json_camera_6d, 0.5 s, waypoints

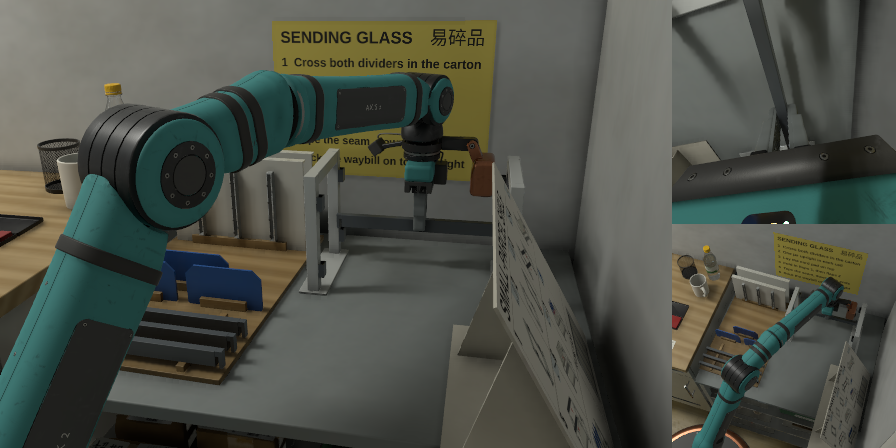R 152 -4 1153, 2 93 37, 22 -36 91, 11. Base. Camera 509, -2 -93 -36
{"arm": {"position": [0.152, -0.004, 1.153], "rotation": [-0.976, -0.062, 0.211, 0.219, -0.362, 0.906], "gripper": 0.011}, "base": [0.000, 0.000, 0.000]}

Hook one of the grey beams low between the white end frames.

{"arm": {"position": [0.158, -0.003, 1.182], "rotation": [-0.976, -0.062, 0.210, 0.218, -0.362, 0.906], "gripper": 0.000}, "base": [0.000, 0.000, 0.000]}
